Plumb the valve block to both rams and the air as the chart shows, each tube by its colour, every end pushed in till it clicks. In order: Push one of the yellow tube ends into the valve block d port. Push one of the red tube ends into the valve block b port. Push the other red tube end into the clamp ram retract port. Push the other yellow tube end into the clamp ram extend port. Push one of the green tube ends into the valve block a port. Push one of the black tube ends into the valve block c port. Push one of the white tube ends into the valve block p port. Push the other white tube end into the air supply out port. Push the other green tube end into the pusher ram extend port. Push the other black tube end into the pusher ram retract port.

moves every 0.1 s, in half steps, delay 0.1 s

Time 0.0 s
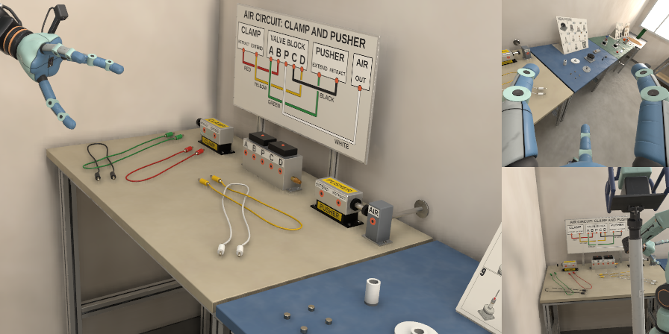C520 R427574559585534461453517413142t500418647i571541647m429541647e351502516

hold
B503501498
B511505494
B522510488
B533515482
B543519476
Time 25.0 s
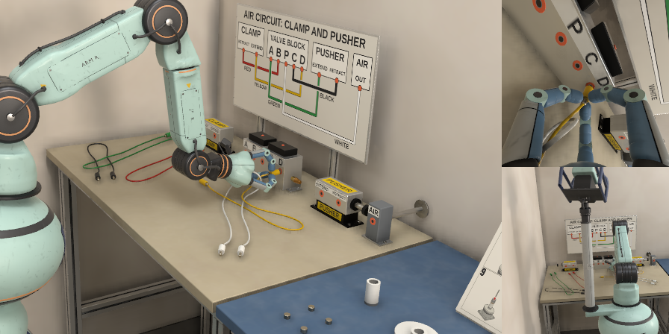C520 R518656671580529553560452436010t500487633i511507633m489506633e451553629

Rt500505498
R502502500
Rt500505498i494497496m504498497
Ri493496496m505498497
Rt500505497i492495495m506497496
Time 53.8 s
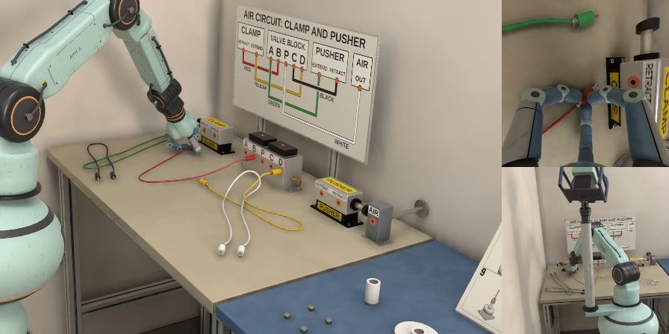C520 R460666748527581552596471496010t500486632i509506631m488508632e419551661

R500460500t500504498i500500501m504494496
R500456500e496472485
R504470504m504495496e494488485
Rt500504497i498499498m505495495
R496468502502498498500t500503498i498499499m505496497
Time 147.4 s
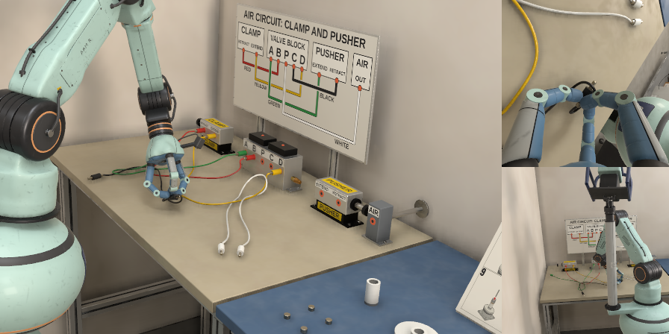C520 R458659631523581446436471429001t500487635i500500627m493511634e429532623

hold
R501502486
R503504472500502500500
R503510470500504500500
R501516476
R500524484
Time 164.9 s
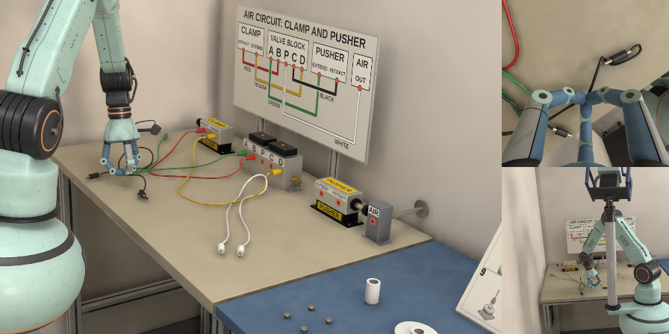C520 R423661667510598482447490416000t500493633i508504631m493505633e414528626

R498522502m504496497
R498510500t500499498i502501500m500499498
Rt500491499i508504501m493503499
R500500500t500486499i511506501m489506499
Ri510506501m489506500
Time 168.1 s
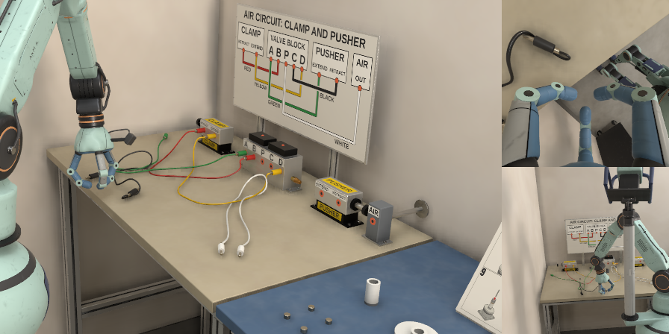C520 R412658639510598482447490416027t500478632i519511633m481511632e403527597

hold
hold
hold
R500500500500508498500
R500500500505546492500
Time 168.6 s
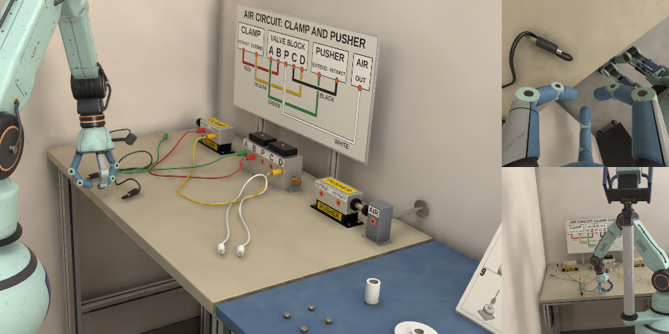C520 R412658640510598482447490416027t500478632i519511633m481511632e403527598

R500500500510586485500
R500500500510604481500
R500500500510610481500
R500500500510610481500
R500500500510608479500
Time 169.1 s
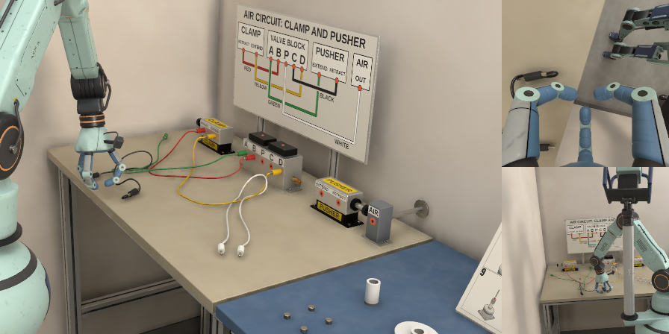C520 R412658640510598482404505474027t500478632i519511633m481511632e403527597

R500500500510608479500
R500500500512610479500
R500500500512610481500
R500500500512610481500
R500500500510610481500
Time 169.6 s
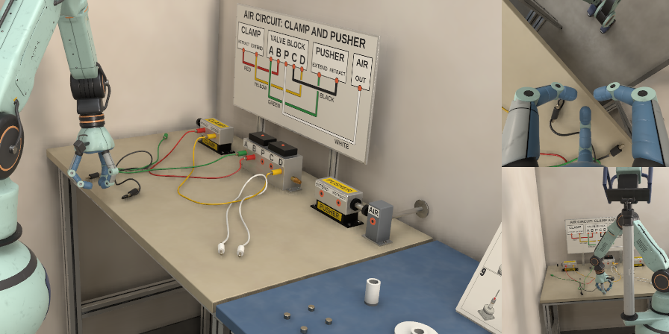C520 R412658640510598482430520568027t500478632i519511633m481511632e403527597

R500500500510610481500
R500500500510608481500
R500500500512608481500
R500500500512608479500
R500500500510610479500
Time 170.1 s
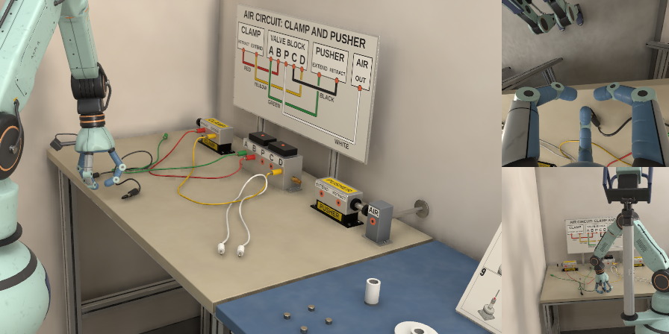C520 R412658640510598482525515596027t500478632i519511633m481511632e403527597

R500500500510610481500
R502498500512604483500
R504484498521572494500
R506468497528534505500
R511466493533516510500
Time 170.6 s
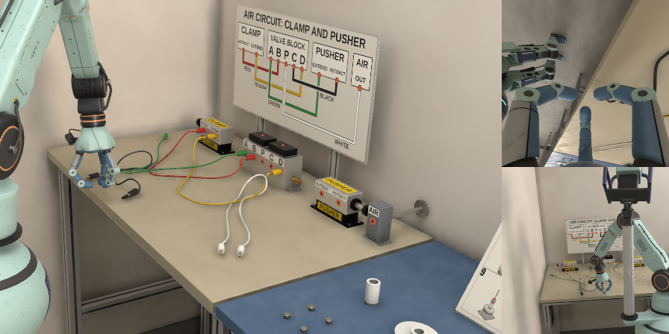C520 R412657640508599485592498539027t500478632i519511633m481511632e403526595

R513476493533514510500
R515482496533516508500
R516486498534516506500
R517488496534516502500
R517490496532518497500
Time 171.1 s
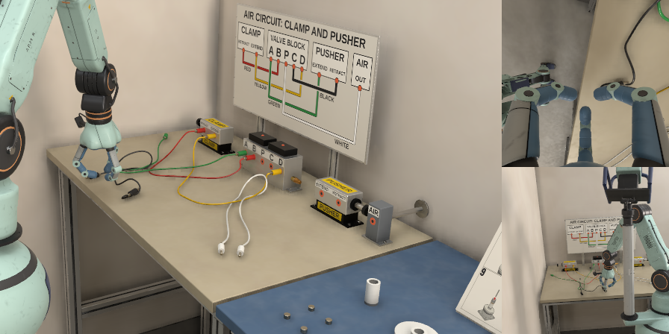C520 R415651639501599515597496523027t500478632i519511633m481511632e406516581

R518496498533518493500
R518500500533516491500
R518504502530516485500
R524512503526516481500
R525526507519514476500
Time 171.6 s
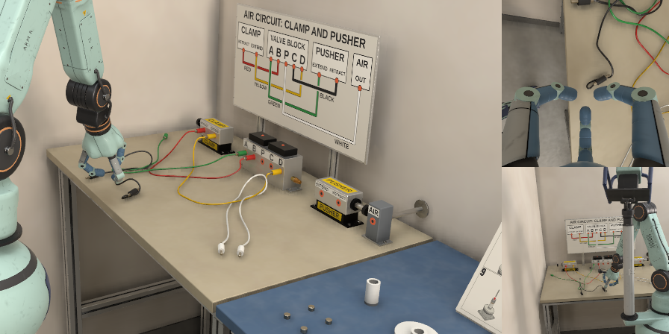C520 R420649640511589544599485504027t500478632i519511633m481511632e406514576

R521536512514510477500
R513528509508506485500
hold
hold
hold
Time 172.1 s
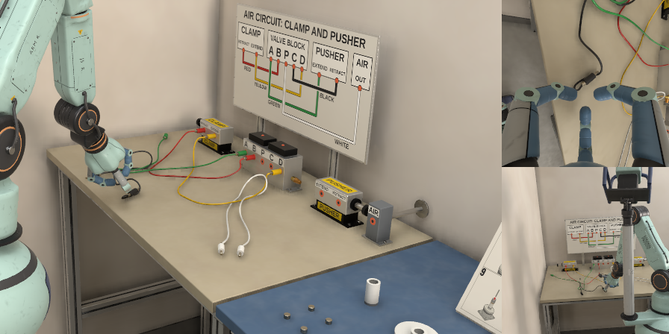C520 R426655642528581551596471494027t500478632i519511633m481511632e408520586

R508510515506500497500
R517522528511498493500
R521528532513498493500
R519526530511498493500
R514526522507498495500
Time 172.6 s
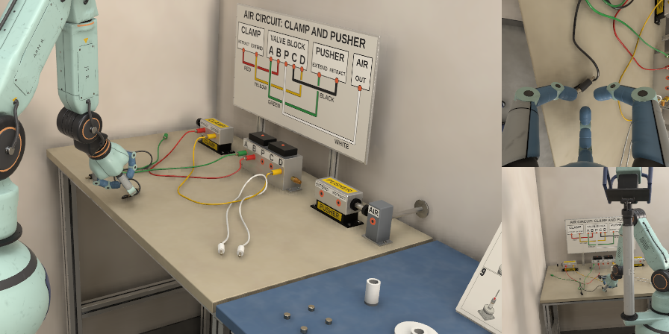C520 R429658647530577557594468493027t500478632i519511633m481511632e410525592

R509526513
R503522506502500500500
R502518502
hold
hold
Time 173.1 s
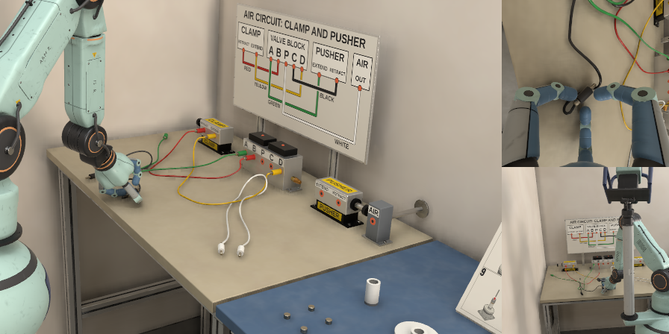C520 R431665650531574559594467492027t500478632i519511633m481511632e413532598

hold
R500500502502500498500t500506500i496498500m504498500
R502500502504502498500
R500502500502502498500i496497500m504498500
Rt500504500i496497500m504498500
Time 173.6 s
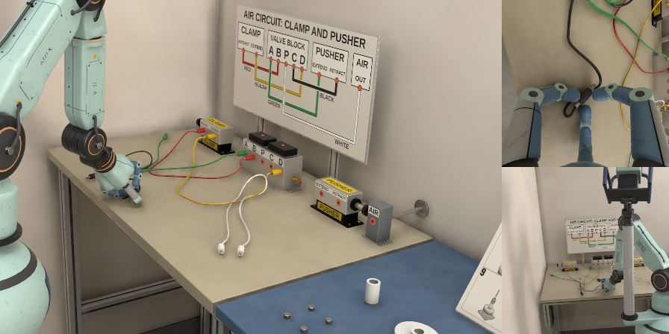C520 R431665651532573560594466491020t500483632i516509633m484509632e413533599

R500504500t500503500i496497500m504497500
Rt500503500i495498500m504497500
R500504500t500498500i495498500m499500500
Rt500500499i499500500m501499500
R500506500t500502498i497498497m504497497
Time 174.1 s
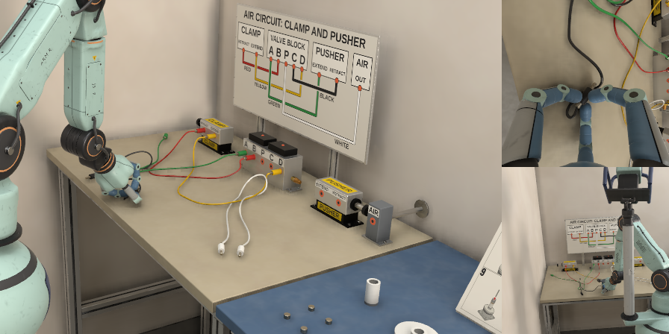C520 R431665651533573560593466491013t500485632i511507633m487508633e413533600

Rt500504498i496498496m506496496
Rm505496497
Ri496498498
R502502500t500504498m506494496
R502500500m506493495
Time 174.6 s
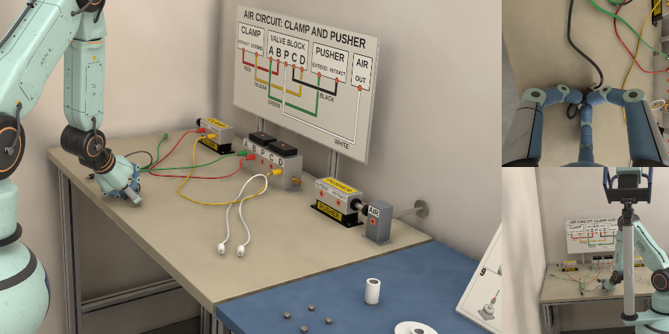C520 R431665651533573560594466491010t500486632i509505630m488509633e413533600

R502496502t500505497i497498500m507493495
R502492500500498500500t500506496m507492493
R502490496500484500500t500505497i500500501m505494495
R505492490500470500500m504493496
R509496487500464500500i500501500m504493495
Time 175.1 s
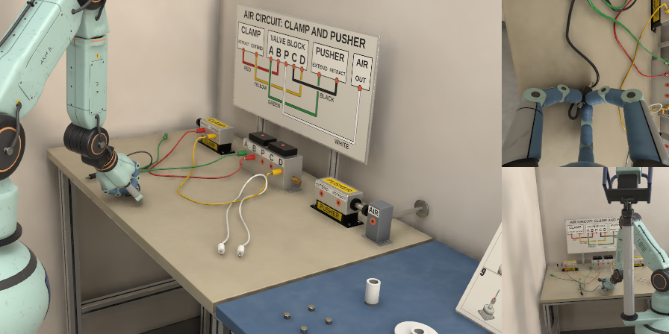C520 R431664651530573562594466495009t500486632i508504631m489509632e414532598

R510498485500462500500t500506496i499500500m505492495
R510498483500462500500t500505496m504492495
R510498483500464500500i500500501m503492496
R512498483500464500500t500506496i499500500m504492495
R512498481500462500500i501500501m503492496
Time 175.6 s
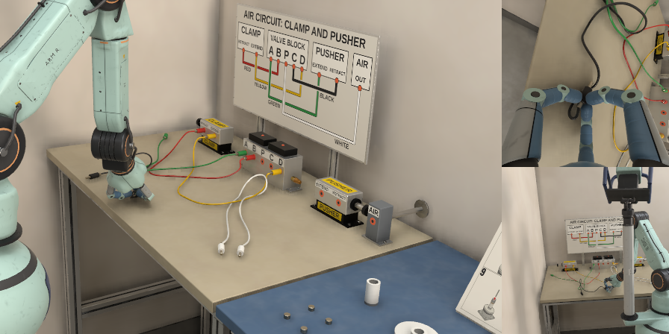C520 R433663646505573569589465530009t500486632i508505631m489509632e425531590

R512500479500462500500
R512500481500462500500m504492495
R512498481500462500500
R512498479498462500500i498499498m504492496
R512498479498462500500m503492496
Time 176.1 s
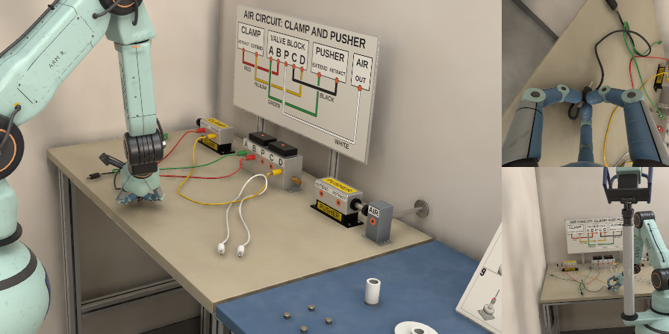C520 R436662641481572566573465558010t500486632i509505632m489509632e433532583

R512500479500462500500
R514500479500462500500
R514498479500462500500
R514498479498462500500i500501500
R512500477498462500500
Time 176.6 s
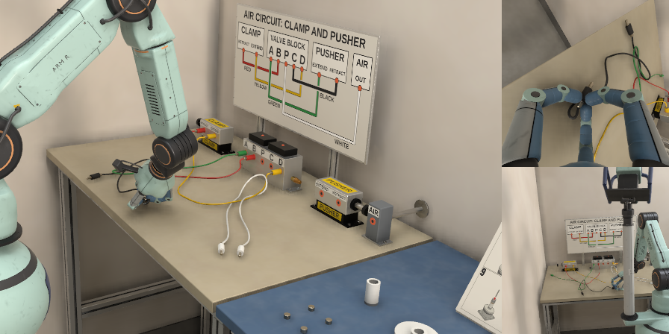C520 R439662635460572556549465580009t500486632i508504630m488508633e440534580

R514500477500464500500
R514498477500464502500t500505496i499499499m504494496
R512498477498462502500t500505497i500499500m503495497
R512498479498464500500t500504498i502500501m502495498
R509500487500478500500t500504497i501500501m503494497
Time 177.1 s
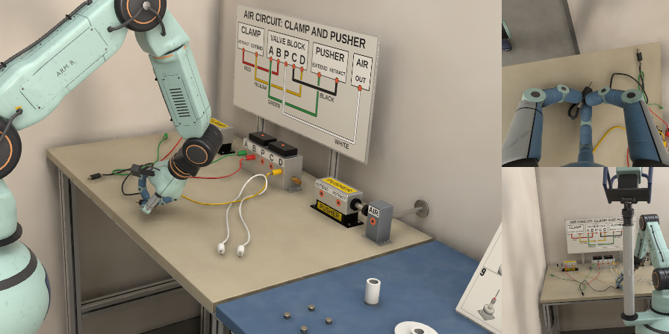C520 R442662628443573538518466592009t500486632i508505630m488508633e444538579

Rt500505496i499499499m504494496
Rt500504498i500500499m503495498
Ri501501500
Rt500504497i500501501m503494497
Rt500504497m502495497
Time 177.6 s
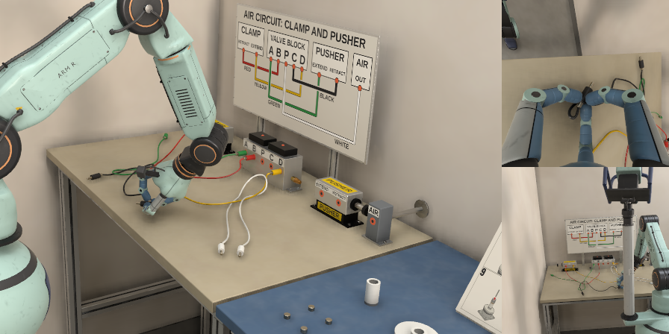C520 R443662627440572535513466593010t500486633i509505630m488508633e445540579

R500494500
R500482500502500502500i500499499
R500468500504500504500
R502456502505500509500
R504446504507500513500
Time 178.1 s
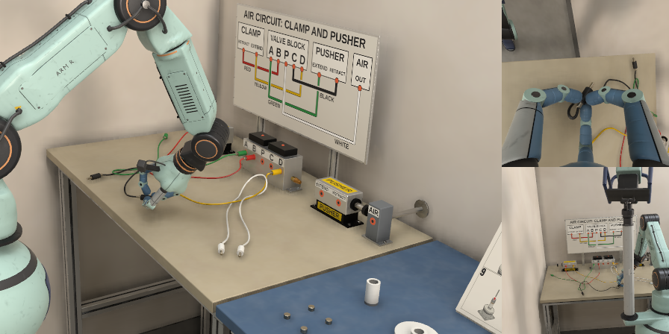C520 R443657627439570536514464592010t500486632i508505630m487508633e444538578

R507438509508500515500
R511434511510502515500i499500500m504495497
R516432518510508517500t500505496i498499499
R520436522510514517500m505494496
R523440529511520513500t500506496i497499499m506493495
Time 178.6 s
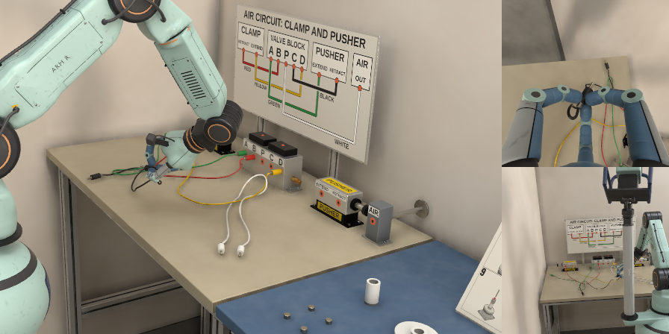C520 R446639631432558544523460589009t500486632i508504630m487508633e443534574

R527446533509524511500i497498498m507492494
R528456537509528509500t500507495
R523470531507524507500i497498498
R513486513
Rt500506496i499500500m506493495
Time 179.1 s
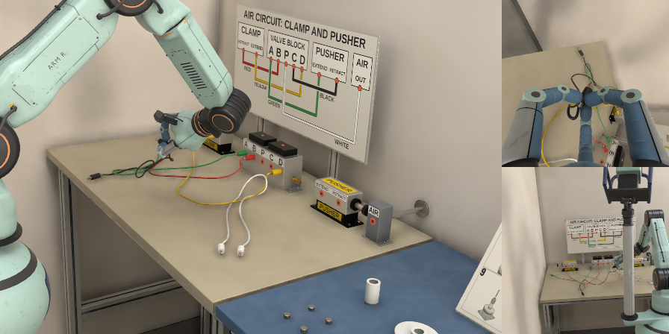C520 R452627640438550561544457579008t500486632i507504629m487508633e441530571

R500502500500502500500t500505496i500501501m504494496
hold
Rm505493496
R508500505500508500500
R525498515500522500500
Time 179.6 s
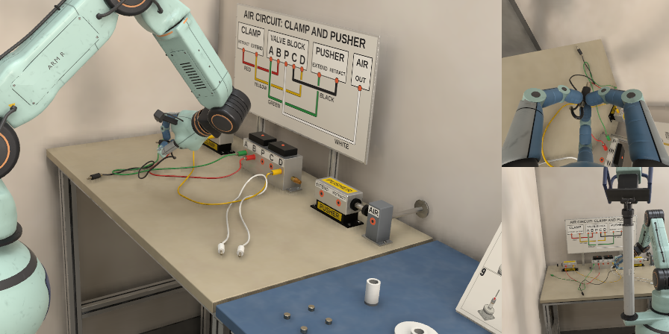C520 R453627640439549562545457578008t500487631i508505630m488507632e441530571

R532500519500534500500
R532502519500538500500i498498498m505495496
R526504517498540500500t500505497m505495496
R523506514498540500500i496497496m506495495
R521508514500538500500t500506496i495497496
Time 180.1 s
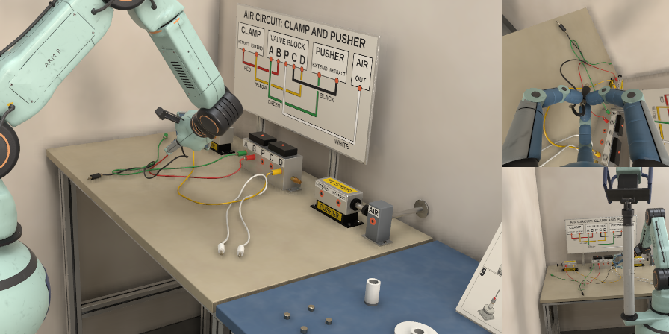C520 R461628645462550578567457561008t500487631i508505631m488507632e439528569

R521508514500538500500
R521508514500540500500t500505497i496497497m505496496
R519508514500540500500i496496496m506495495
R517508514498538500500t500506496
R519508514498538500500i495496495
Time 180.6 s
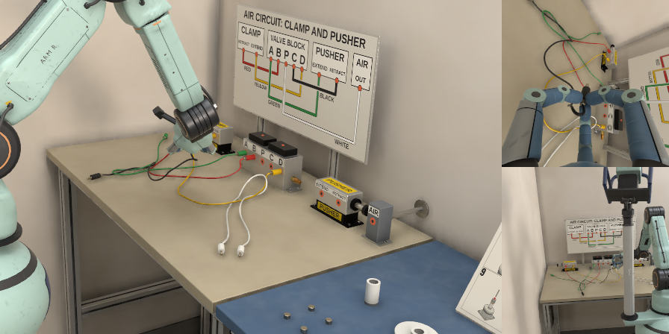C520 R467630649491550586584458533008t500487632i508505630m488507632e435524569

R519510514500540500500i495497496m506496496
R518512516500540500500
R518512516498540500500
R518510516500538500500
R518512516500538500500
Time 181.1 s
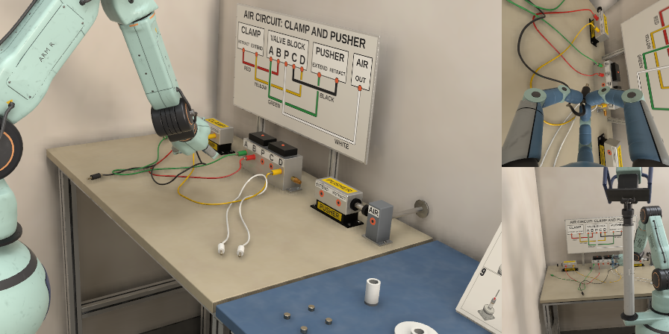C520 R473633654522552583591459502008t500487631i508505630m488507632e430523573

R520514516500538500500
R520512518500538500500
R520512520500540500500
R522514520500540500500
R524516521500538500500
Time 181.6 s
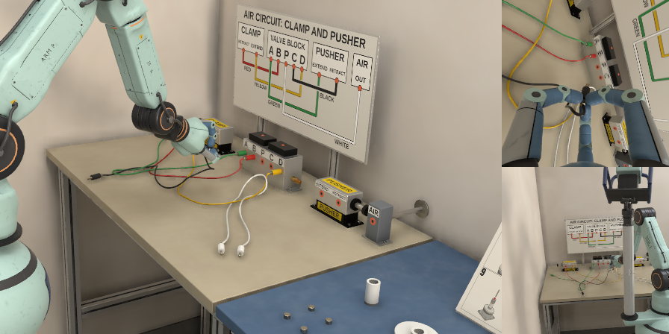C520 R479637658549552570586459470008t500487631i508505630m488507632e426525581

R528516523500538500500i495496496m507497496
R530520525500540500500
R533522530500540500500
R539526532500540500500
R550532537500532500500
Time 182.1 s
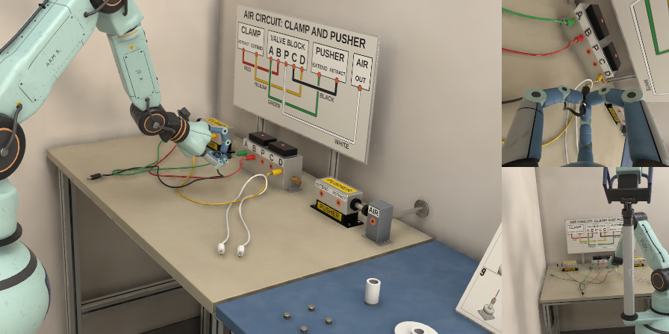C520 R487642663568553551573460445008t500487631i508505630m488507633e424532592

R566540545500520500500
R571542548500510500500
R566538543t500505497i494495495
R555530536
R543520527
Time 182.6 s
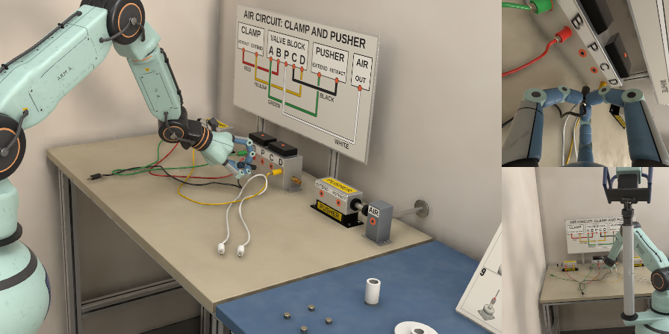C520 R504653674575554538562460433008t500487631i508505630m488507633e430549603

R530512519
R515506510
Rt500504498i497499498m506496496
hold
hold
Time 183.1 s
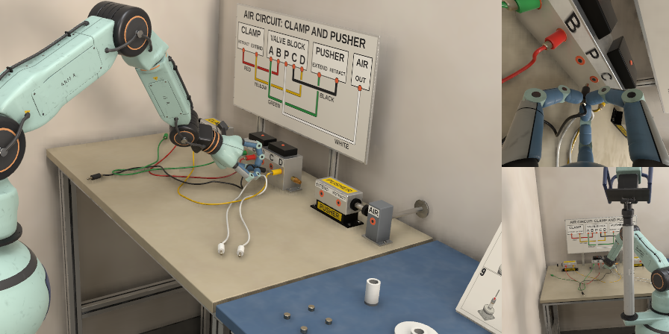C520 R509656678575554538562460433008t500487632i509505630m488507633e433555605

R500500498508498485500
R496502496513496471500
R494504499518496466500
R494502499518496466500t500505497i495497497m507496495
R494502499518494466500m508495495
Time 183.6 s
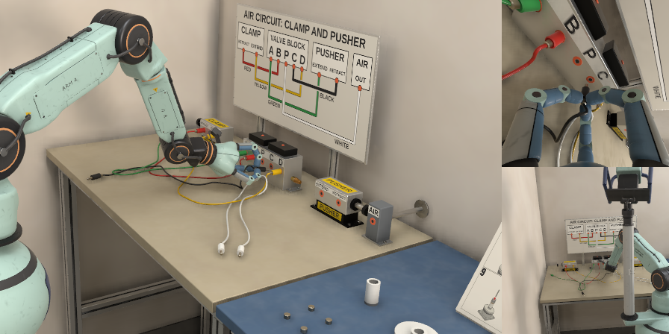C520 R509656677583534544556455430008t500487632i509505631m489507633e434560607

R494502499517494468500t500506497i494497496m508495494
R496502500512498479500
R498500500505500490500
Rt500505497i495497497m507495495
Rt500504498m506496496
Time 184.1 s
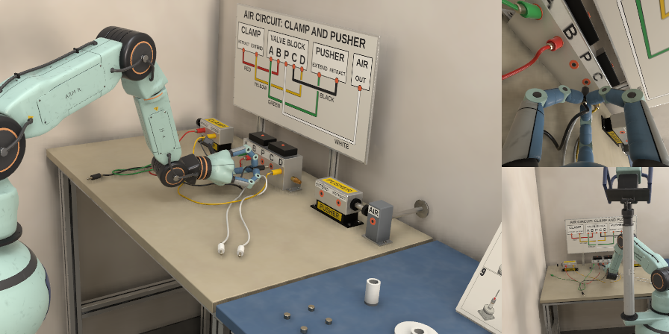C520 R508655677586514549549453427008t500488632i509505631m489507633e435569610

R500500502
R504500504500496496500
R507498507501492494500
R508500505
R508500503500498498500
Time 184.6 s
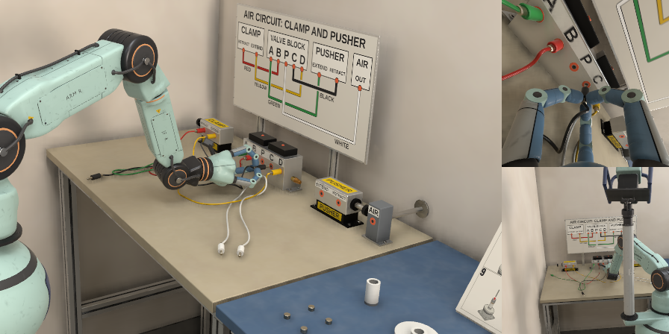C520 R509655678585511552550451428008t500488633i509505632m489507633e436570610

R506500503
R506500503
R506502501
R506502501
R504500502
